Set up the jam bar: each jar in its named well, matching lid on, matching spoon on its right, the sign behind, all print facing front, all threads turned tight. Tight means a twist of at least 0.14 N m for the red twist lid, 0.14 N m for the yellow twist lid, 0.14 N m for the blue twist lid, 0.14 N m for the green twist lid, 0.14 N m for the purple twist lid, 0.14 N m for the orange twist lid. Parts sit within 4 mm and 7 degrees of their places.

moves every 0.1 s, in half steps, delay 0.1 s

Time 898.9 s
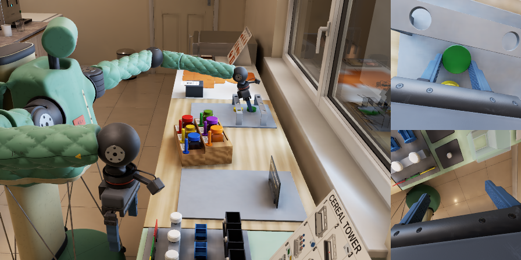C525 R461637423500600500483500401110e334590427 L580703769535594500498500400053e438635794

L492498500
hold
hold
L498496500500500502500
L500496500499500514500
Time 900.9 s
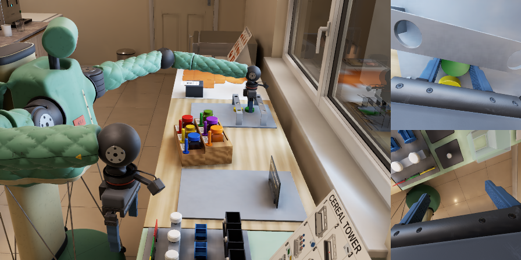C525 R461637423500600500483500401110e334590427 L579704769500600500498500400053e454633784

hold
L500494500
L500482500
L498466500
L498436500
L495408497
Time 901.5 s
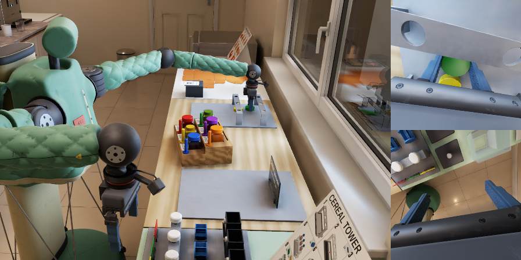C525 R461637423500600500483500401110e334590427 L580701769500600500498500400053e454633784

L483398484500498500500e500474500
L471402464500496500500e491468504
L455416440500486500500
L444436425500474502500
L440454422498460501500
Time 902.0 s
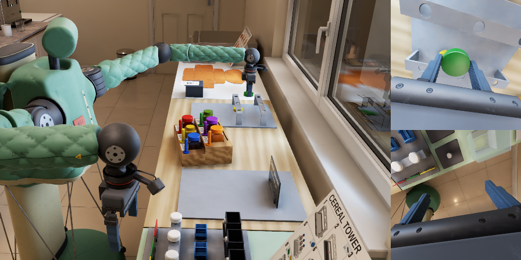C525 R461637423500600500483500401110e334590427 L574677761501600501503501400053e449626787

L440468422498446500500
L440478424500438500500
L442480425498436501500
L442482425498434501500e493492503
L441486427498434501500
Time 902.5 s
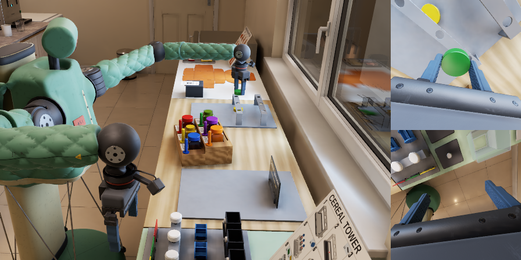C525 R461637423500600500483500401110e334590427 L558668740501600500550500414053e443626791

L441486427498434500500
L443488427500434500500
L444490425500434502500
L442490425498436501500
L443488427498436500500e510490494
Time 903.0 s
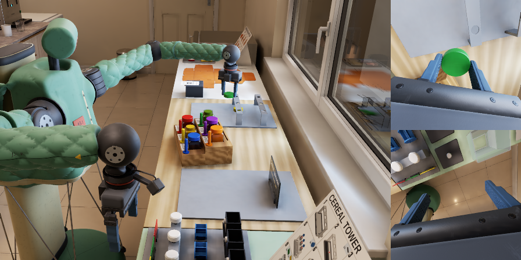C525 R461637423500600500483500401110e334590427 L542665720500600501592500460053e440625792

L443488427500436500500e514484491
L438488422500438500500
L437490419498444501500
L439492420498462501500
L440498424500476500500
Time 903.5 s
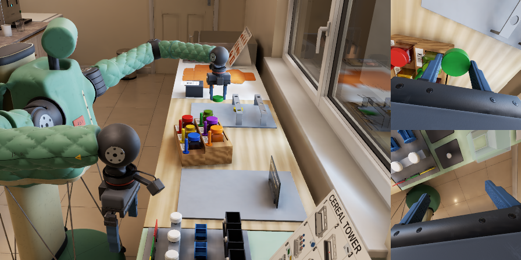C525 R461637423500600500483500401110e334590427 L526662698500600501599500516053e442623791

L454514444
L469528464
L485530484498500501500
L494524499
L497514503
